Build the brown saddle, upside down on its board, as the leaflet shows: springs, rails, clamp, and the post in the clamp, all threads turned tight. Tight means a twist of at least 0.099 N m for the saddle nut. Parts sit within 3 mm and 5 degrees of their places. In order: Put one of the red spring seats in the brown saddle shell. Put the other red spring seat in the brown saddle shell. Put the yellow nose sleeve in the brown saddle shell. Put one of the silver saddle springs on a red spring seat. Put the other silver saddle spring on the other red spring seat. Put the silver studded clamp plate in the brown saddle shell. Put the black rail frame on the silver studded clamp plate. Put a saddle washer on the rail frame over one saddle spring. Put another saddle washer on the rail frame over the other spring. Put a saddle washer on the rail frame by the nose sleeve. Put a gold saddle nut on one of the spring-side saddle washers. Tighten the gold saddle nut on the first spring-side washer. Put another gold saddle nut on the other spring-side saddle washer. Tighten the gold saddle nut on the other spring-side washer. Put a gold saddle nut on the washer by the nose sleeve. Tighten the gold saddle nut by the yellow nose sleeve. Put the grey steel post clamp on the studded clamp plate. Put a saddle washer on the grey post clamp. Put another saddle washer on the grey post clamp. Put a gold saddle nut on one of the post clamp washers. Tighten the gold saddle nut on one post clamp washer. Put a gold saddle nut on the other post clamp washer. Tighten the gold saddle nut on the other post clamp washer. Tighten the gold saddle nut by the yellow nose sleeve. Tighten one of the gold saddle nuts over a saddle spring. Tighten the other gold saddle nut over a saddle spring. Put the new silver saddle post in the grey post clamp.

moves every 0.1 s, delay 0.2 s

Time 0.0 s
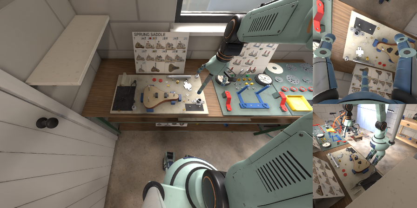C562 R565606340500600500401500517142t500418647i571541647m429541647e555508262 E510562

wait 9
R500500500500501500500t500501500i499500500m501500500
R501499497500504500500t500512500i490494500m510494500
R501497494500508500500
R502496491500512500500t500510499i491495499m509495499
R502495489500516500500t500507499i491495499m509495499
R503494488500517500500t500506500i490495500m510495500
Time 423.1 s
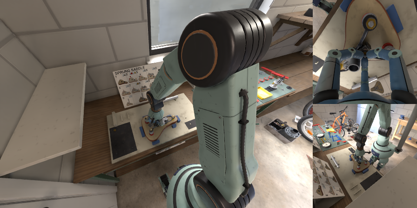C550 R498652338500600501430500571011t500487632i512507633m488506633e523519295 E478551

R500500500500478500500
R500500500500485500500m500501500
R500500500500492500500
hold
hold
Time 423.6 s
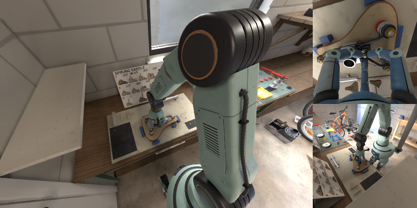C550 R498652338500600501406500535013t500486632i513508633m487507633e523519295 E478551

Rt500505500i496497500m505497499
hold
Ri496497500
Rt500502498i496498497m504498497
Rt500503497i495497495m505497495
Rm505497496
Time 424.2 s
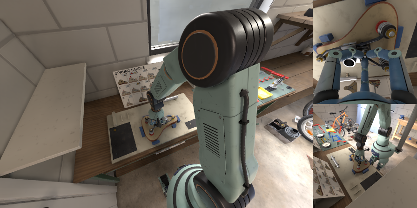C550 R498652338500600501405500532009t500488633i511507634m489506634e524518295 E478551

hold
Ri494497496m506497496
Rt500504497m507496495
Rt500505497i493496495
Rt500505496i492496494m508496494
hold
Rt500506495i491495493m509495493
R500500500500501500500t500507496i490494493m510494493
R500500500500509500500
R500500500500517500500t500508495i489494492m512494492
R500500500500521500500t500509494i488493491m512493491
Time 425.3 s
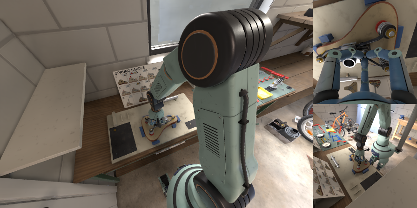C550 R498652338500600501406500535009t500488632i511506633m489506633e524519295 E478551

R500500500500522500500
R500500500500522500500t500510493i487492489m513492489
R500500500500521500500
R500500500500521500500t500511492i485492488m515492488
R500500500500520500500
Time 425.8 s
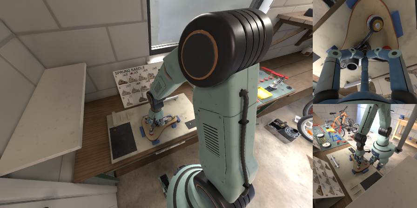C550 R498652338500600501427500568009t500488632i511506633m489506633e523519295 E478551

R500500500500513500500t500512491i484491487m516491487
hold
Ri483490485m517490485
hold
Rt500510493i487492490m514492490
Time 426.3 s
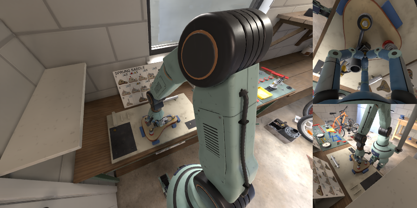C550 R498652338500600500445500583009t500488632i511507633m489506633e523519295 E478551

Rt500503498i495497497m505497497
R500501500500496500500t500499500i501501500m499501500
R500501500500479500500t500498500i502501500m498501500
R500501500500462500500
R500501500500461500500
R500500500500469500500t500505500i496497500m505498500
R500500500500483500500
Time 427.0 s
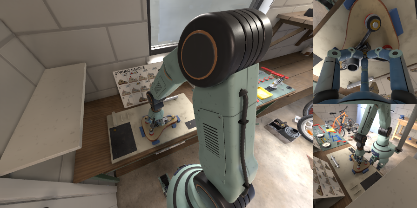C550 R498652338500600501422500563012t500487633i512507633m487507633e523519295 E478551

R500500500500498500500t500505500i495497500
R500500500500520500500t500502498i497498497m504498497
R499501501500538500500t500503497i495497495m506497495
R499502501500539500500t500503497m505496495
R500501500500532500500t500503498i496499497m503498497
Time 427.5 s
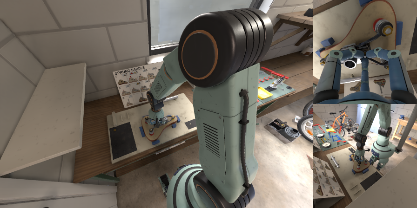C550 R498652338500600501410499543008t500489634i511506634m489506634e523518295 E478551

R500501500500519500500t500501500i499500500m501499500
R500501500500504500500t500499501i501501501m499501501
R500501500500481500500t500497501i503502501m497502501
R500501500500462500500
R500501500500461500500
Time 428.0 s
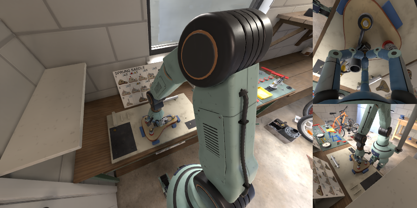C550 R498652338500600501443499582008t500489633i511505633m490506633e523519295 E478551

R500500500500469500500t500506499i495498499m505497499
R500500500500483500500
R500500500500498500500t500501499m503498499
R499500500500520500500t500503497i496498497m504497496
R499501501500538500500t500504496i495497495m506496494
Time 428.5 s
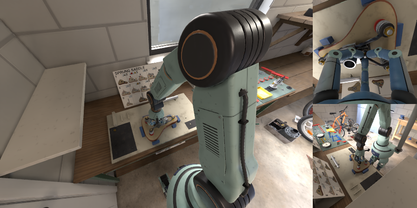C550 R498652338500600501408499539009t500488634i511507634m489507634e523519295 E478551

R500501500500540500500i495498496m505496495
R500501500500532500500t500503498i496499498m503497498
R500501500500518500500t500501500i499500500m501499500
R500501500500503500500t500498501i501501501m498501501
R500501500500481500500t500497501i502502501m497501501
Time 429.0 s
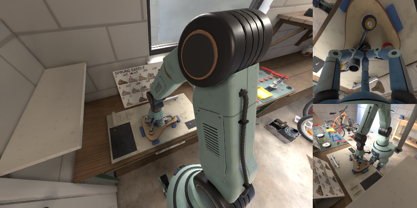C550 R498652338500600501440499580008t500489632i511505632m490507632e523519295 E478551

R500501500500462500500
R500500500500460500500
R500500500500469500500t500506500i495498500m505497500
R500500500500482500500m505497499
R500500500500498500500t500503499i495497499m503498499
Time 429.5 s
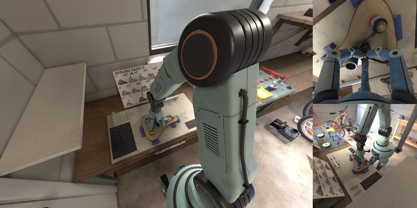C550 R498652338500600501415499552013t500486633i513507633m488508633e523519295 E478551

R500501500500520500500t500504496i495497495m506497495
R500501501500538500500
R500501501500540500500
R500501500500533500500i493498495m504495496
R499501500500519500500
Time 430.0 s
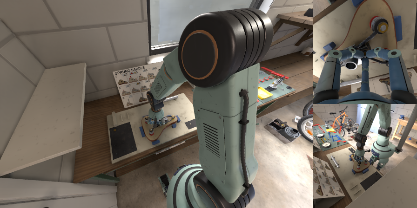C550 R498652338500600501422499562009t500488633i512505633m490508633e524518295 E478551

Rt500504497i492498495m505495496
hold
Rt500506497i491497495m506494495
Rt500504497i493498496m505495496
R500500500t500502499i498499499m502498499
R500500500500496500500t500499500i501501500m499501500
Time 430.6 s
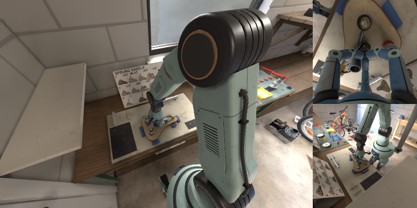C550 R498652338500600501445499583008t500489632i511505632m490507632e523519295 E478551

R500500500500481500500t500498500i502501500m498501500
R500500500500467500500
R500500500500464500500t500498500
R500500500500469500500i500501500m499500500
R500500500500477500500
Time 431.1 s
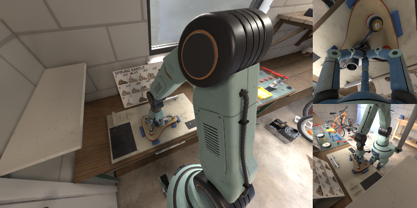C550 R498652338500600501420499561011t500487632i512506632m489508632e523519295 E478551

R500500500500485500500
R500500500500492500500i500501500
hold
Rm499500500
Rt500505500i496498500m504497500
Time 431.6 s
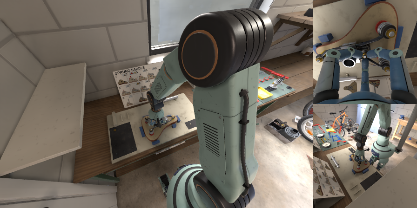C550 R498652338499600501405499532012t500486632i512507632m488508632e524518295 E478551

hold
hold
R500501500t500502498i497498497m503498497
Rt500507494i490494491m510494491
Rt500512491i484491486m516490486
Rt500513490i483490485m517490485
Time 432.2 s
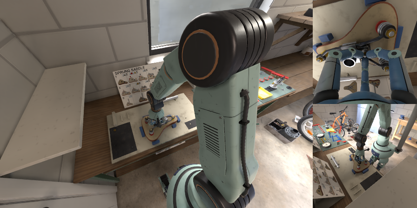C550 R498652338499600501405499532009t500488633i511506633m489507633e524518295 E478551

hold
hold
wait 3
R500500500500509500500
R500500500500518500500
R500501500500521500500
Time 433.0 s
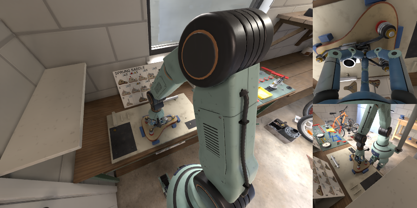C550 R498652338499600501405499532009t500488633i511507633m489507633e524518295 E478551

R500501500500522500500
R500500500500522500500
R500500500500522500500
R500500500500521500500
R500500500500519500500
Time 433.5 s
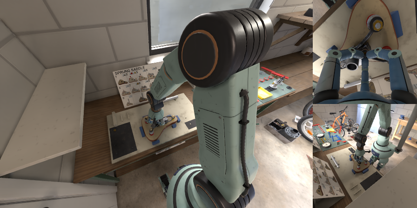C550 R498652338500600501427499568009t500488633i511506633m489507633e524518295 E478551

R500500500500512500500
R500500500500505500500
hold
hold
R500500500500503500500
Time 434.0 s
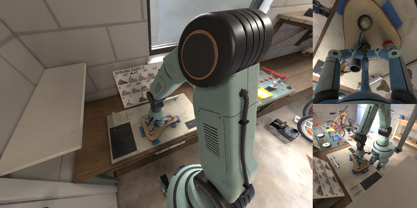C550 R498652338500600501444499583009t500488633i511506633m489507633e523518295 E478551

R500500500500506500500t500510493i486492489m513492489
R500501500t500503498i495497497m505497497
R500501500500498500500t500499500i501501500m499500500
R500501500500481500500t500498500i502501500m498501500
R500501500500464500500
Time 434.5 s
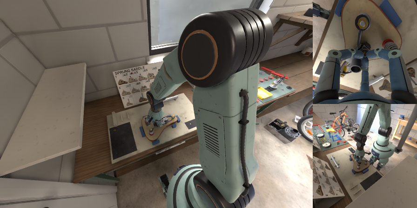C550 R498652338500600501448499586009t500488633i511506633m489507633e523519295 E478551

R500501500500460500500i501501500
R500500500500466500500t500499500
R500500500500475500500
R500500500500484500500
R500500500500491500500m500499500
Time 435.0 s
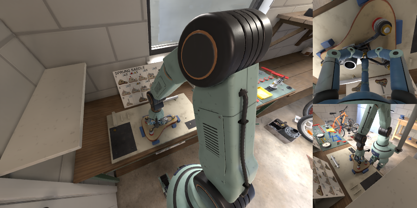C550 R498652338500600501412499547013t500486633i513507633m488508633e523519295 E478551

hold
hold
Rt500505500i496497500m504497500
hold
Rt500505500i496497500m505498500
Rt500502498i496498497m504498497
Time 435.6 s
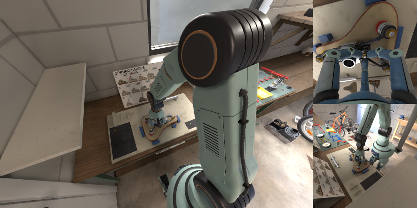C550 R498652338499600501405499532012t500486633i512507633m488507633e523519295 E478551

Rt500503496i495497495m505497495
Rt500503497
hold
Rt500504498m506497496
Rt500504497i494497496m507496495
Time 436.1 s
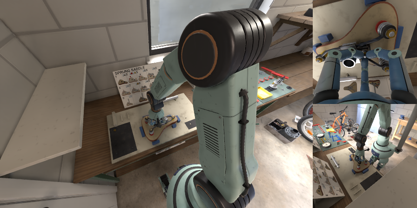C550 R498652338499600501405499532009t500488632i511506632m489506633e523519295 E478551

hold
Rt500505497i492496495m508496494
Rt500506496i492495494m509495493
hold
R500500500500502500500t500507495i490495493m510494492
R500500500500509500500
R500500500500517500500t500508495i489494492m511493491
R500500500500520500500
R500500500500521500500t500508494i487494490m512492490
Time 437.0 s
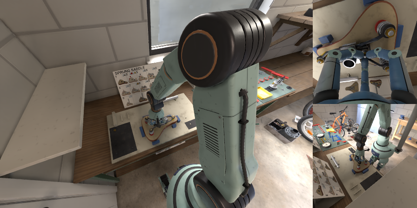C550 R498652338500600501408499538008t500488632i511506632m489506633e523519295 E478551

R500500500500521500500
R500500500500522500500t500509494i485494489m512491489
R500500500500522500500
R500500500500520500500t500510493i484494488m513490488
R500500500500512500500
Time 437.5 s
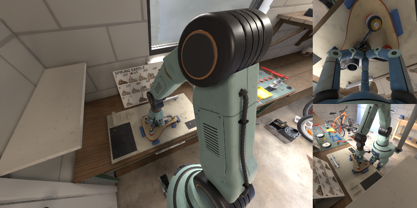C550 R498652338500600501427499568008t500489632i511505632m490507632e523519295 E478551

Rt500511492i483493486m515489486
hold
Rt500512492i482493486
R500500500500501500500
R500500500500504500500
R500500500500506500500t500509494i485495490m512491490
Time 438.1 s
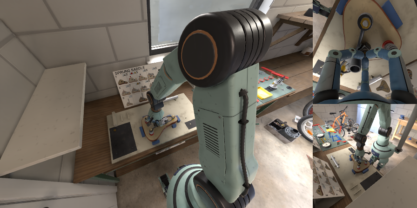C550 R498652338500600501444499583008t500489632i511505632m490507632e523519295 E478551

R499500500500504500500t500503498i495498497m504496497
R499500500500498500500t500499500i501500500m499500500
R499500500500481500500t500497500i502501500m498501500
R500501500500464500500
R500501500500461500500
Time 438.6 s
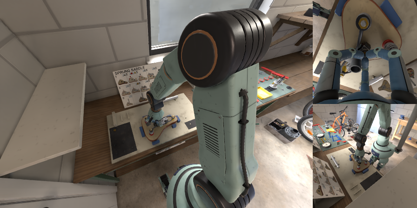C550 R498652338500600501444499583008t500488632i511505632m490506633e523519295 E478551

R500500500500467500500
R500500500500474500500
R500500500500483500500
R500500500500492500500i500501500m499500500
hold
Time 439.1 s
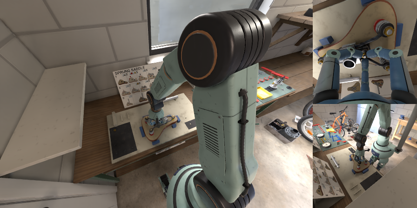C550 R498652338500600500407499537012t500486632i513506633m488508633e523519295 E478551

hold
Rt500505500i495498500m504497500
hold
Rt500502500m504497500
Rt500502498i496498497m504497497
Rt500503497i495497495m505497495
